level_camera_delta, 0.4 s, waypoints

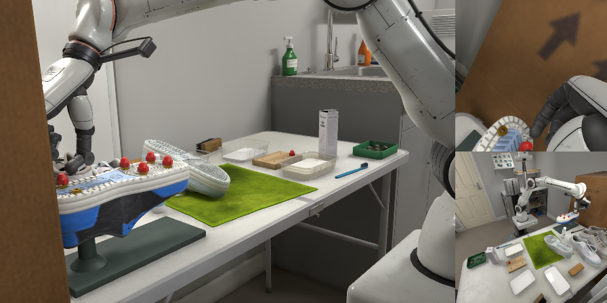R -274 209 680, -2 100 -1, -55 -2 -84, 8, tips 25 46 154, 25 89 157, 8 62 105, -14 57 94, -30 55 84. Base. Camera 1072, -1 24 97, 100 3 0

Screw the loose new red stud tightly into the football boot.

R500507498498443498500t500499500i500500500m500500500r500501499l500500500 B500500500
